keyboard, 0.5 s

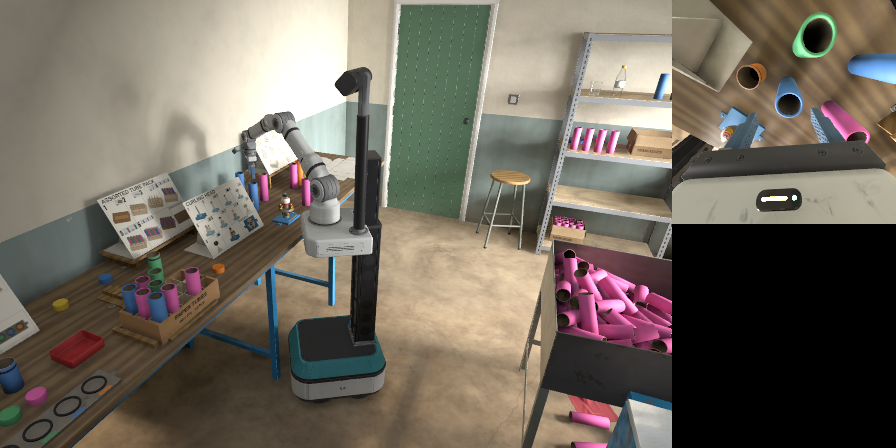R -479 825 2369, 0 100 -1, -36 1 93, 76. Base. Camera 1057, 1 43 90, 100 -1 0

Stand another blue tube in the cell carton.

> f14 w6
